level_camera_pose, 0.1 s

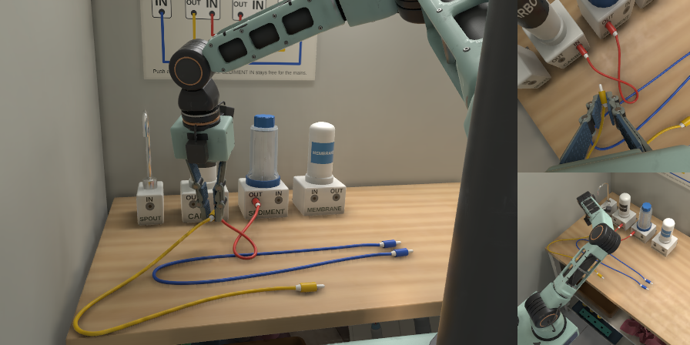R -82 298 785, 6 96 26, 98 -1 -18, 14. Camera 382, 1 27 96, 100 -2 0
R479574446506596526598499482014

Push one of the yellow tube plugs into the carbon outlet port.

R470577455498596528600500509000
